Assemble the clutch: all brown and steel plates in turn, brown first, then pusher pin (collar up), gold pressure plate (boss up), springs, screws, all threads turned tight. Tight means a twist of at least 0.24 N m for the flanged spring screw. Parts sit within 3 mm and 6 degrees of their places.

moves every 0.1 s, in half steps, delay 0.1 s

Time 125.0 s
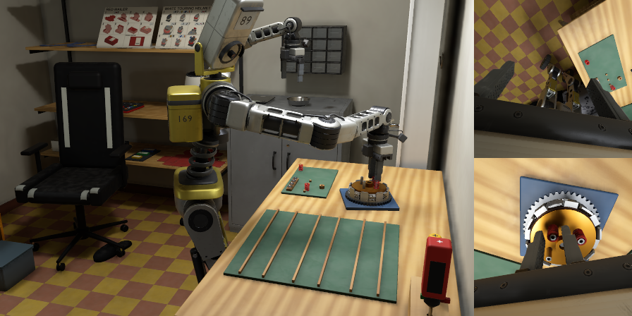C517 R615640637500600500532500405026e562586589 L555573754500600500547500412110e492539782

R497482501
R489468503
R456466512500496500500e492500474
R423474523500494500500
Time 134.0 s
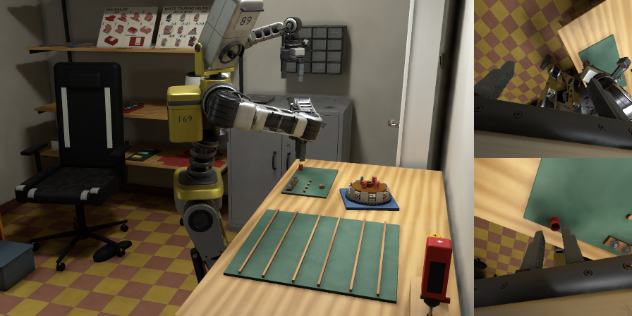C517 R560645707500600500532500405026e557592636 L555573754500600500547500412110e492539782

hold
hold
R502514497
R506528494
R506532494
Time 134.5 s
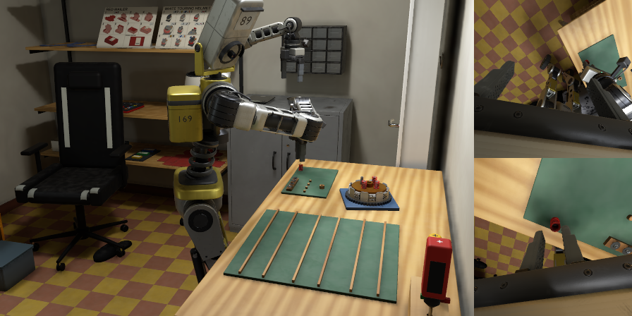C517 R561646707500600500532500405026e556593635 L555573754500600500547500412110e492539782

R504526498
R501516498
R500506500
hold
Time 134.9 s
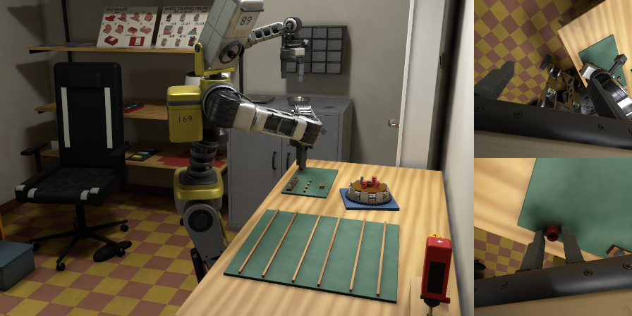C517 R561651706500600500532500405026e556595635 L555573754500600500547500412110e492539782

R500500500500500500481
hold
hold
hold
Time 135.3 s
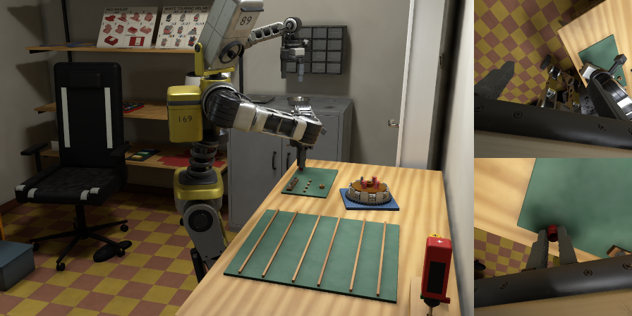C517 R561651706500600500532500405015e556595635 L555573754500600500547500412110e492539782

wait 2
R500484500
R501464498
R505440491500504500500e509480492
R513428477500508500500
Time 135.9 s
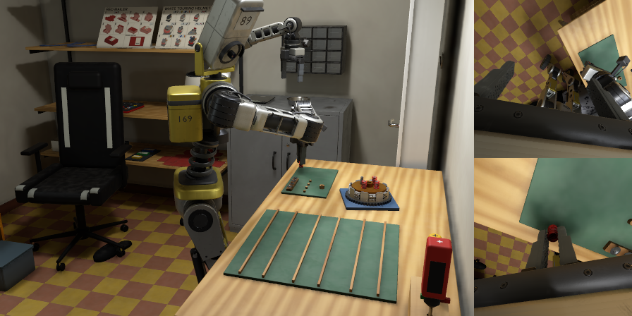C517 R562646706500600500532500405015e557594634 L555573754500600500547500412110e492539782

R529432454500514500500
R542444434500520500500
R550462420499526502500
R552476417499528502500
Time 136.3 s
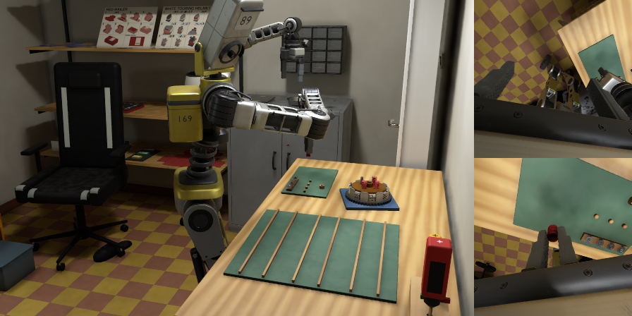C517 R568633695500600501520501402015e561589626 L555573754500600500547500412110e492539782

R554486413498528499500
R554490413498528499500e510484423
R554496413500528500500e506480421
R554498413500528500500e501490427
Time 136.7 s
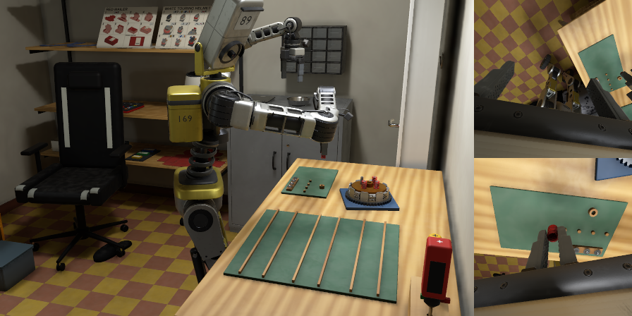C517 R580630677500600500499500400015e564586609 L555573754500600500547500412110e492539782

R555500412499530502500
R555502412499530502500
R557502413500528500500
R556502414500528500500
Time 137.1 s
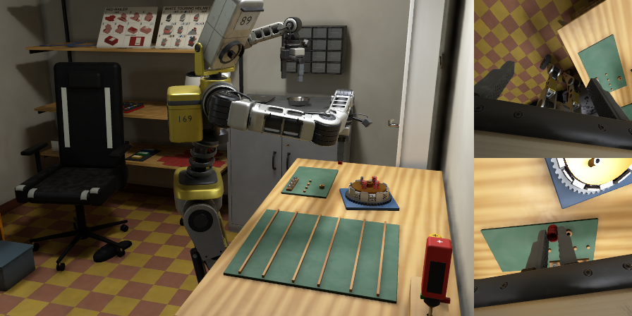C517 R592630658499600500477500403015e563585594 L555573754500600500547500412110e492539782

R552504417498526499500
R547508426498524499500
R537510443500520500500
R524510463500512500500
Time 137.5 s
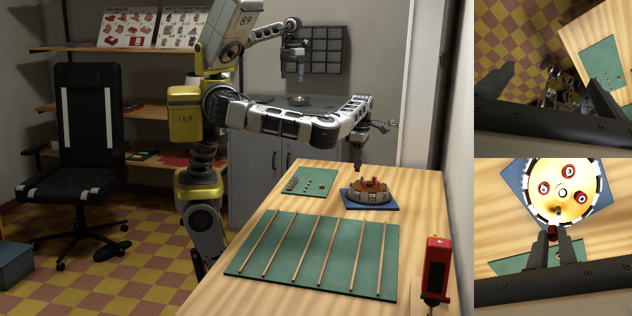C517 R602631641500600500459500409015e561584584 L555573754500600500547500412110e492539782

R510506483500506500500
hold
R500500500
hold
R500502500
R500506500
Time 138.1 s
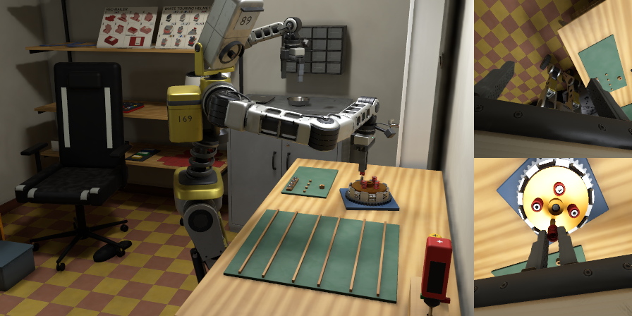C517 R605632638499600500456500410015e560585582 L555573754500600500547500412110e492539782

R500510500
R500512500
R500514500
R500520500
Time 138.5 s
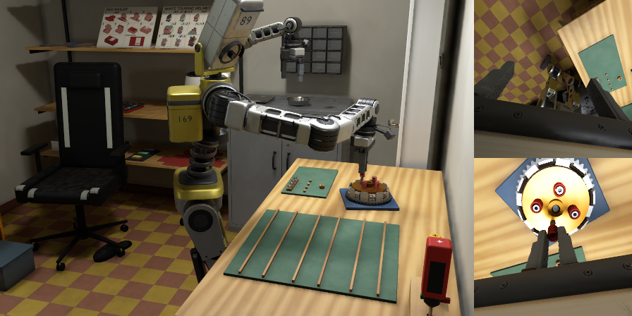C517 R605634638499600500456500410015e560585582 L555573754500600500547500412110e492539782

R500528500
R500528500
R500522500
R500510500501500498500
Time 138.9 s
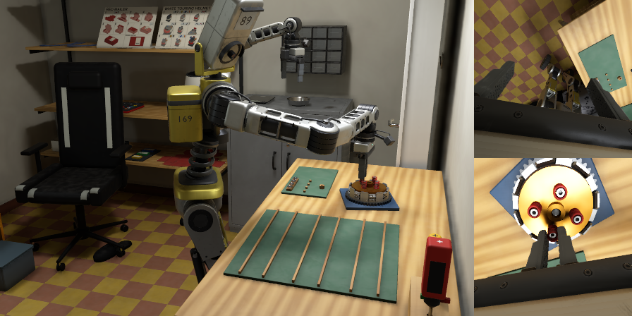C517 R605639638499600500456500410015e560588582 L555573754500600500547500412110e492539782

hold
R500502500
hold
R500502500500500500510
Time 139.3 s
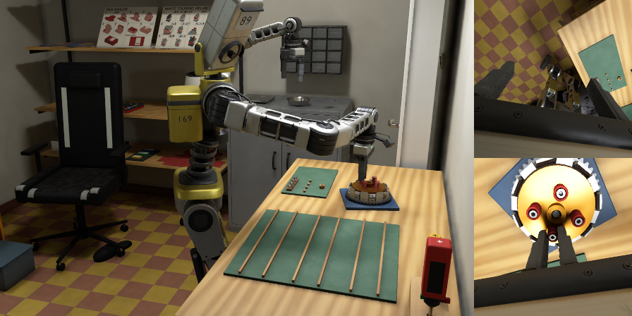C517 R605640638500600501456501410015e559588581 L555573754500600500547500412110e492539782

R500502500500500500508
R500498500
R499482502500498500500
R495468504500496500500
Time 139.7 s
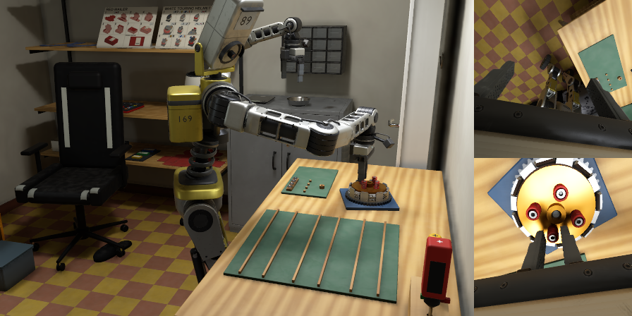C517 R604641638500600501456501410023e559588581 L555573754500600500547500412110e492539782

R476468518500486500500
R453476533500474500500
R443484543500468500500
R439492546500466500500
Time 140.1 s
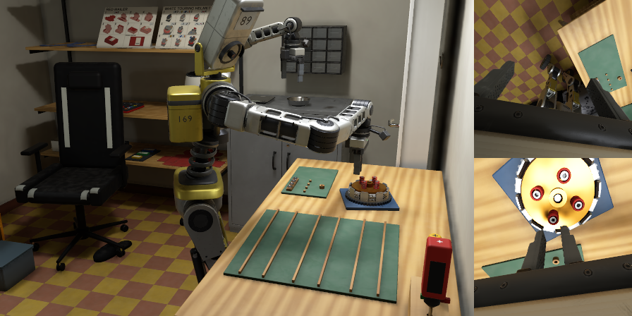C517 R599635642500600501465501406023e560586581 L555573754500600500547500412110e492539782

R436496547499464502500
R436498547499464502500
R438498548500464500500
R437500545500464500500
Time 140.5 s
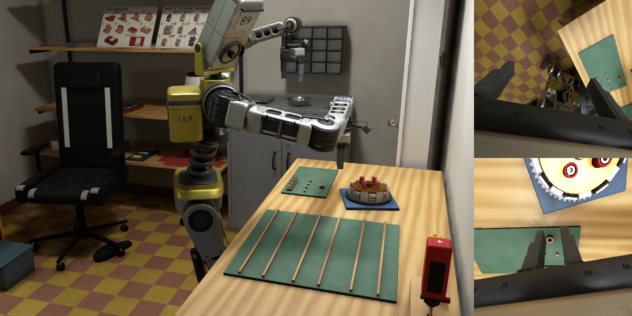C517 R586633651500600500491500400023e561587584 L555573754500600500547500412110e492539782

R437500545500464500500
R436502547500464500500
R438504548500464500500
R438508548500464500500
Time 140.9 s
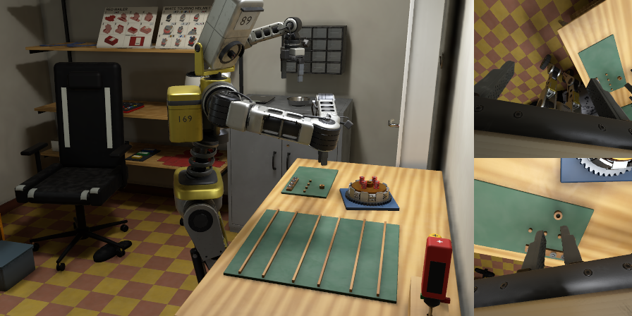C517 R573633661501600500517500402023e562587590 L555573754500600500547500412110e492539782

R436514547500464500500
R437522545502466501503
R443536543499468502500
R451546537500472500500
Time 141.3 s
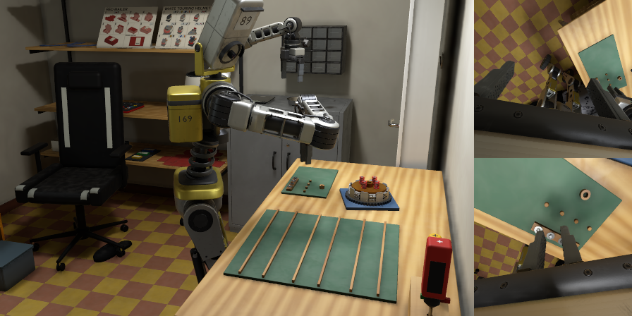C517 R559636671501600500543500410026e563589599 L555573754500600500547500412110e492539782

R468548523500482500500
R485540510502492501500
R496522502
hold
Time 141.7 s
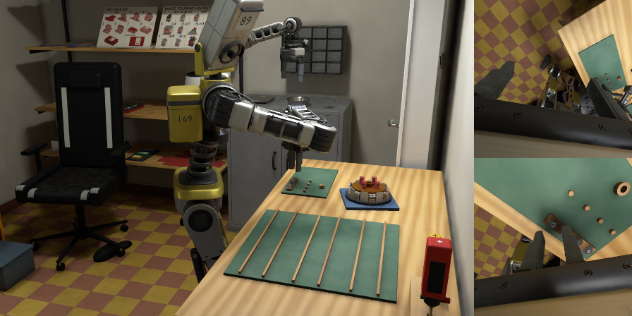C517 R552646677500600500555500417026e562594605 L555573754500600500547500412110e492539782

R502500501500500500500
hold
R500502500
R503512499
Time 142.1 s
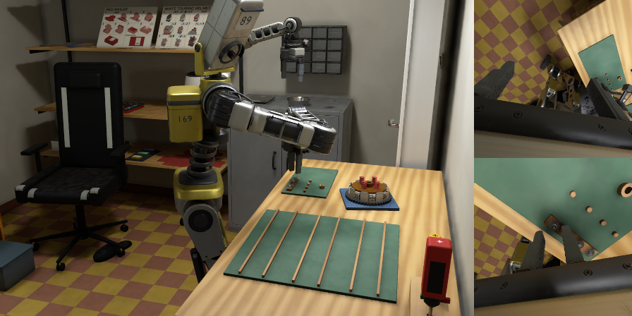C517 R552646677500600500555500417026e562595605 L555573754500600500547500412110e492539782

R504526498
R504530498
R503528499
R503516499
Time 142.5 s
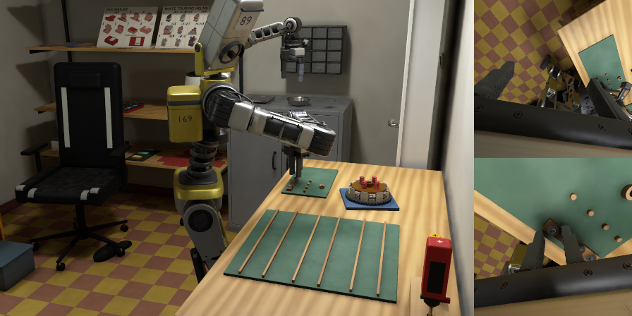C517 R553651676500600500555500417026e562596605 L555573754500600500547500412110e492539782

R500506500
hold
R498500499500500500481
R500500500
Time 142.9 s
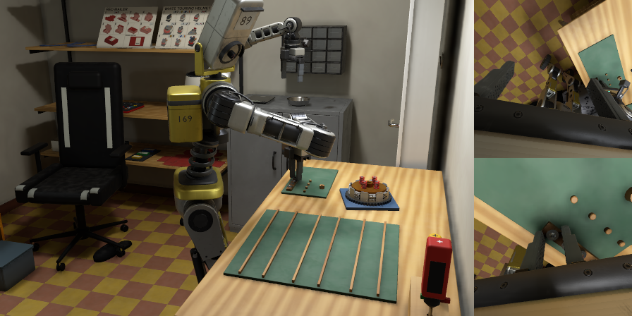C517 R553653676500600500555500417026e561597605 L555573754500600500547500412110e492539782

hold
hold
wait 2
R500482500e501498503
R501460498e504486500
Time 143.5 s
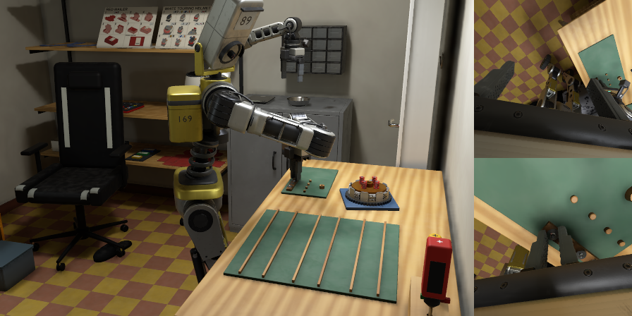C517 R553653676500600500555500417017e561597605 L555573754500600500547500412110e492539782

R513436489500502500500e509472489
R530422476500506500500
R552430458500510500500
R569446443498512499500
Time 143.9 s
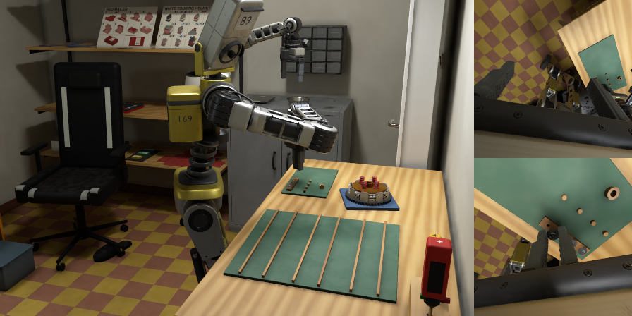C517 R556641674500600501554501416017e563592602 L555573754500600500547500412110e492539782

R582466434499514502500
R585478431500516500500
R588488431500516500500
R586494430498516499500
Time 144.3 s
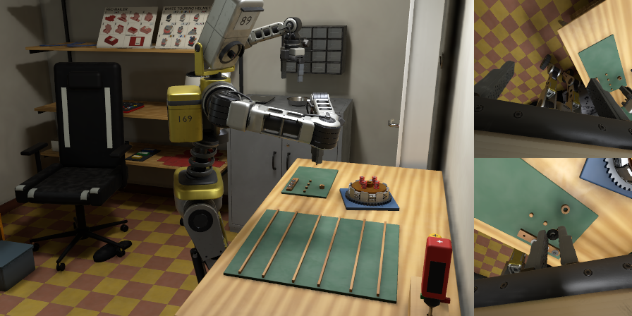C517 R572632661500600501545501411017e562586590 L555573754500600500547500412110e492539782

R586498430500516500500
R588500431501516498500
R588500431501516498500
R586502430498516499500
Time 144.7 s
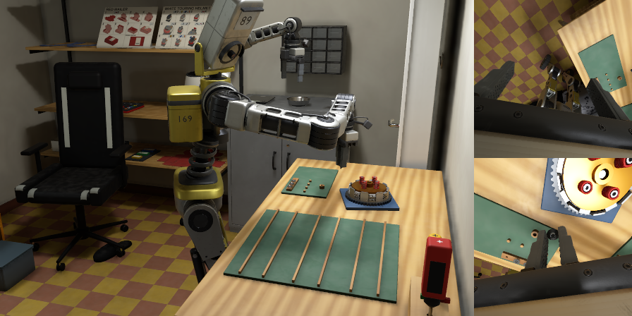C517 R591631646499600501534501406017e560584581 L555573754500600500547500412110e492539782

R583502432498516499500
R577504438498516499500
R560504451501512498500
R541506468501506498500
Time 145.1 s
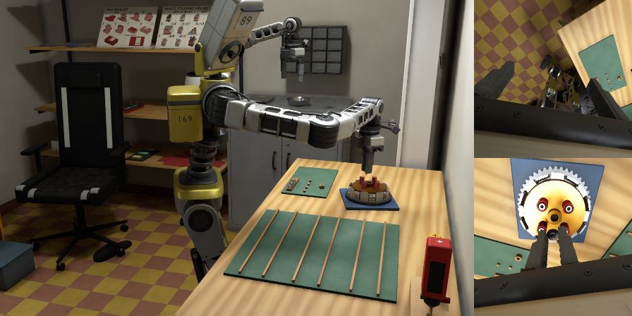C517 R608632631499600500522500403017e560582579 L555573754500600500547500412110e492539782

R521504484498504499500
hold
R500500500
hold
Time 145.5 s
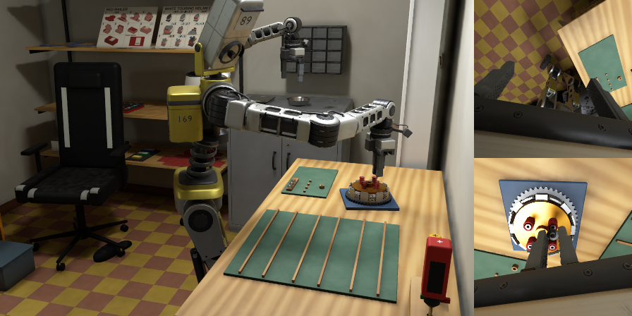C517 R614633627500600500519500402017e560582580 L555573754500600500547500412110e492539782

R500502500
R500508500
R500516500
R500516500
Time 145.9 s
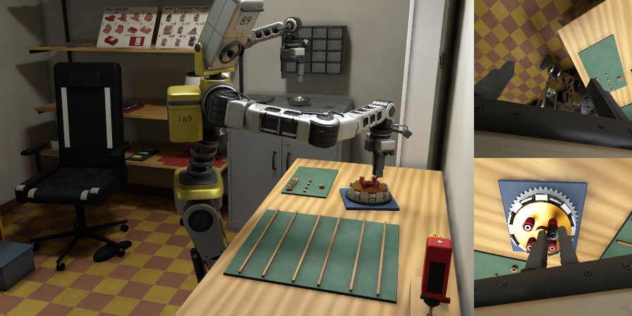C517 R614634627500600500519500402017e560582580 L555573754500600500547500412110e492539782

R500514500
R500514500
R500514500
R500510500
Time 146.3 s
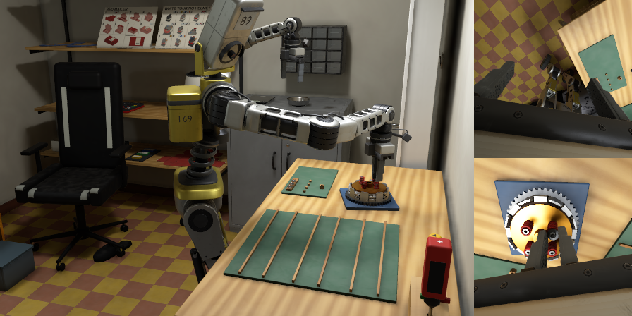C517 R614637627500600500519500402017e560584580 L555573754500600500547500412110e492539782

hold
hold
R500506500500500500510
R500506500500500500506
R500500500
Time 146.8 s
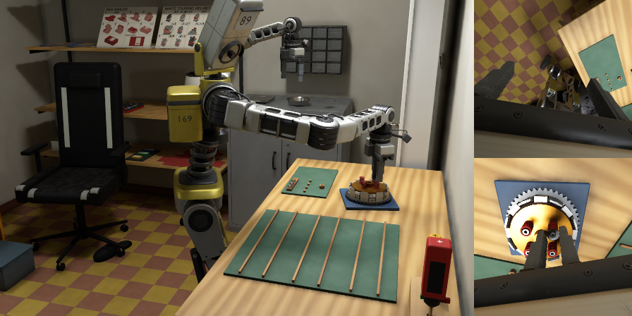C517 R614637627500600500519500402027e560584580 L555573754500600500547500412110e492539782

R497482501
R489468507503498499500
R463468525502492501500
R434478543500488500500
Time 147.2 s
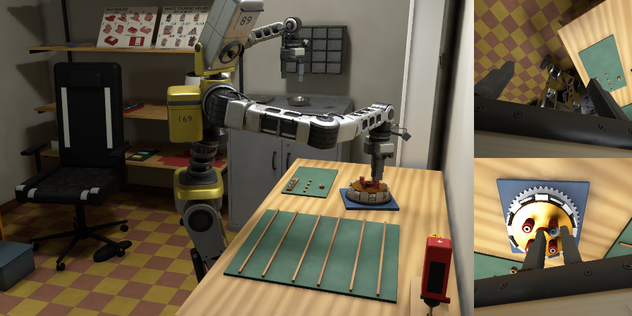C517 R613635628500600501519501402023e560583579 L555573754500600500547500412110e492539782

R417486556498486499500
R411492560500484500500
R408496560499484502500
R408498560499484502500
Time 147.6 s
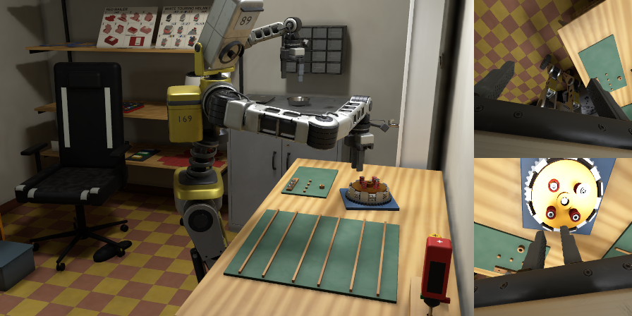C517 R597631638501600500529500404023e559583577 L555573754500600500547500412110e492539782

R410500561501484503500
R410502561501484503500
R410506561500484500500
R410510561500484500503
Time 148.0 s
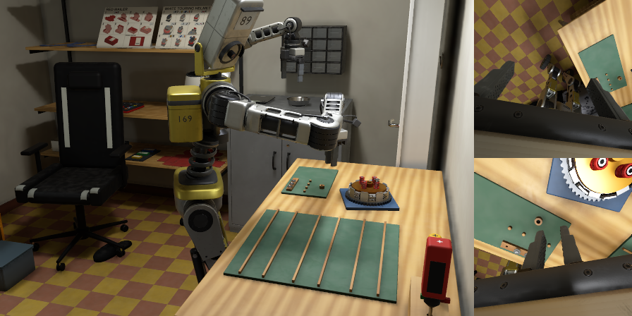C517 R578631651500600500540500408023e560585582 L555573754500600500547500412110e492539782

R411518560500484500500
R413528556499484502500
R426544550501486503500
R440556540502490501500
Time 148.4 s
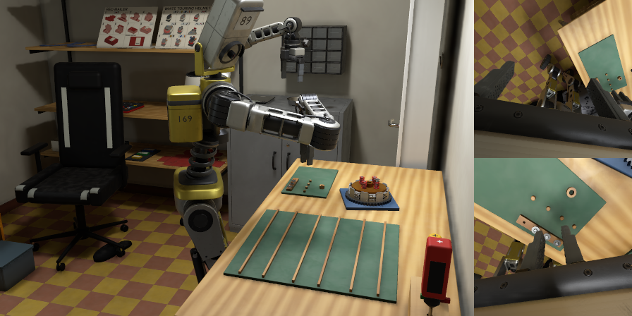C517 R558635664501600500551499414026e563588593 L555573754500600500547500412110e492539782

R463554525500494500500
R484544512
R496524502
R498508499
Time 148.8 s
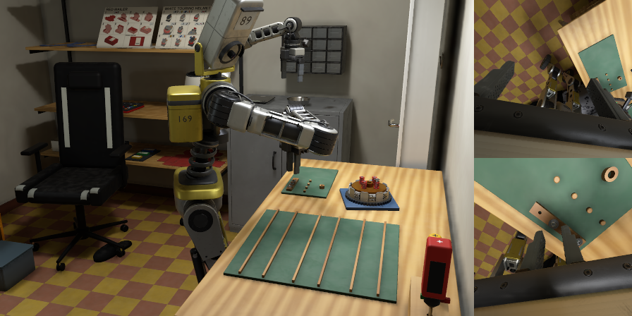C517 R550645670500600500555499417026e562594599 L555573754500600500547500412110e492539782

hold
hold
R504512500
R505526499
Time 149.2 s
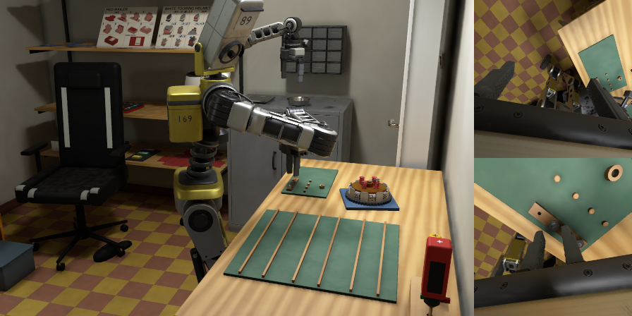C517 R549646670500600500555500417026e562595599 L555573754500600500547500412110e492539782

R504532498
R503528499e493518496
R503516499e494516494
R500506500e498506496
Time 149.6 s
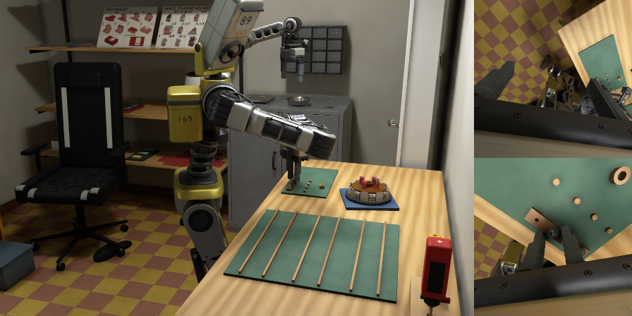C517 R550652669500600500555500417026e561598598 L555573754500600500547500412110e492539782

hold
R500500500500500500481
hold
hold
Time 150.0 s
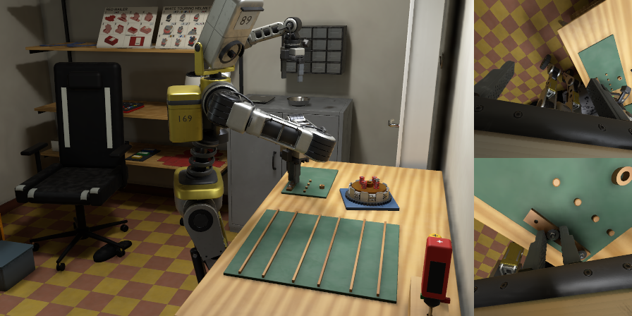C517 R550653669500600500555500417017e560598598 L555573754500600500547500412110e492539782

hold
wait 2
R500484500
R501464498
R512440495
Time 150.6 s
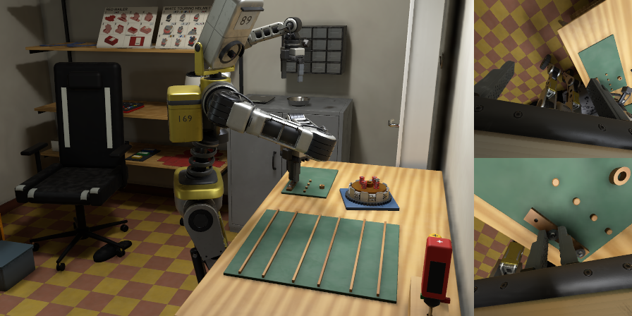C517 R550651669500600500555500417017e560598598 L555573754500600500547500412110e492539782

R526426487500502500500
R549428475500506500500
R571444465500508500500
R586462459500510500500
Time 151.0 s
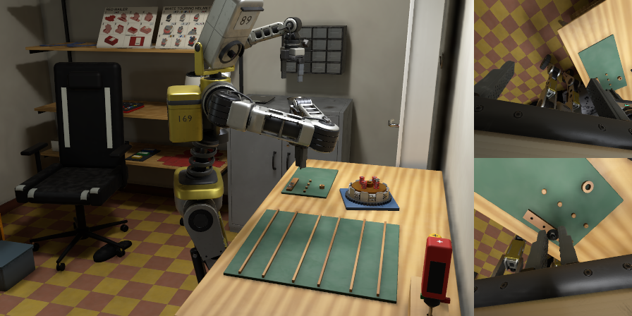C517 R558636665500600500553500415007e562590595 L555573754500600500547500412110e492539782

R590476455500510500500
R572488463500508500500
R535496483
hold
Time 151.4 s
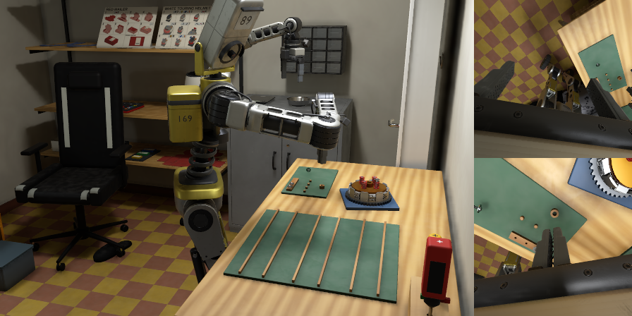C517 R574632657500600500547501412004e562585587 L555573754500600500547500412110e492539782

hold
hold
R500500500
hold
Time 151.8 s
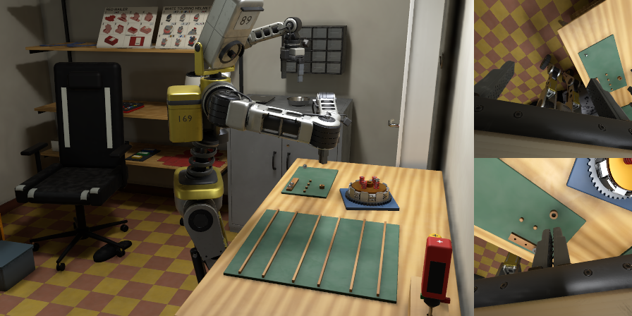C517 R574632657500600500547500412004e562585587 L555573754500600500547500412110e492539782

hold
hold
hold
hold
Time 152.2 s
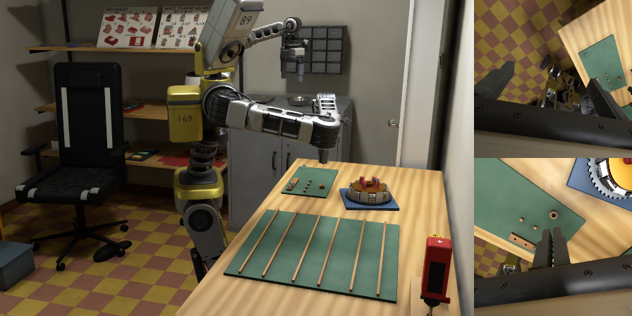C517 R574632658500600500547500412004e562585587 L555573754500600500547500412110e492539782

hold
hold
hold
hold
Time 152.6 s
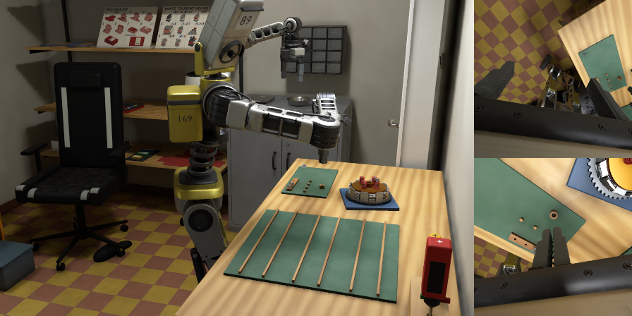C517 R574632658500600500547500412004e562585587 L555573754500600500547500412110e492539782

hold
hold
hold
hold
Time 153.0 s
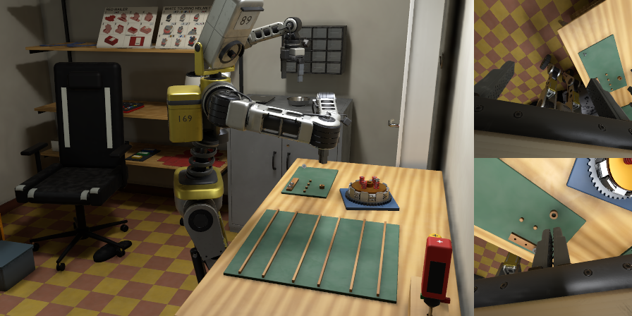C517 R574632658500600500548500412004e562585587 L555573754500600500547500412110e492539782

hold
R500498504499506502500
R497496510497512505504
R494496519497518510500
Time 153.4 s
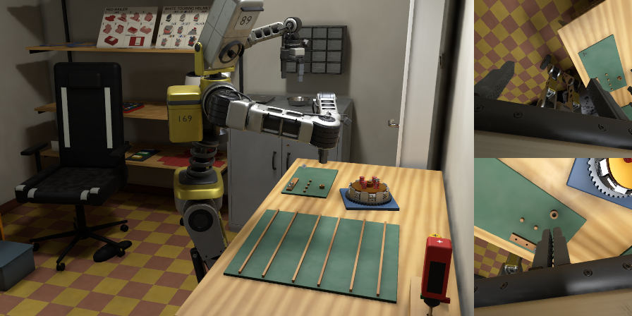C517 R574632658499600500546500411004e562585587 L555573754500600500547500412110e492539782

R492496526496526511504
R492498530495530513500
R491498532496532516500
R490498533497534517500
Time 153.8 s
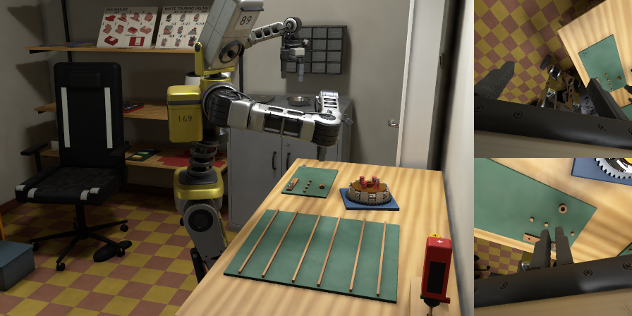C517 R573631664490599497527500404009e563585594 L555573754500600500547500412110e492539782

R490498533498534515500
R491498536498532515500
R491500536498532515504
R492500534500532516500
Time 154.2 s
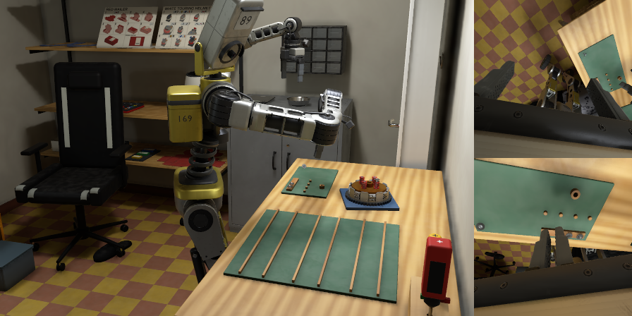C517 R571630671478597500502500400009e564586602 L555573754500600500547500412110e492539782

R492498534503534515500
R491498536503534515500
R491498536503532515503
R492498539504532516500
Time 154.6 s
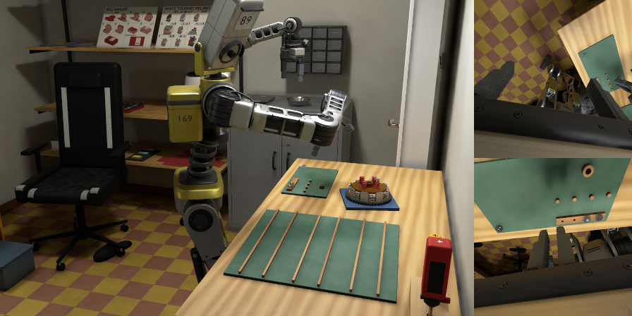C517 R569630679467594507478500403016e564588607 L555573754500600500547500412110e492539782

R493498537505532515500
R493498537505532515500
R493498537508534514504
R494500538508534514500
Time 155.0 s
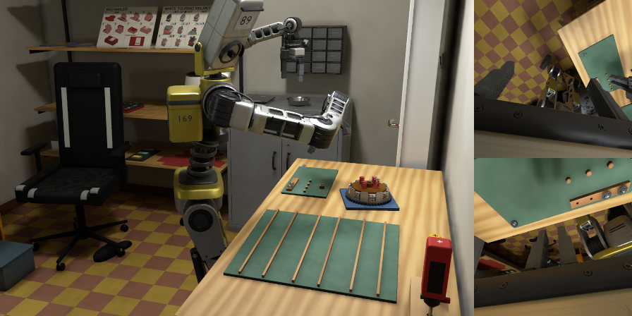C517 R567630686461590518458500409016e563591610 L555573754500600500547500412110e492539782

R495500536509532512500
R494500538509532512500
R496500539511534513503
R496502539512534511500
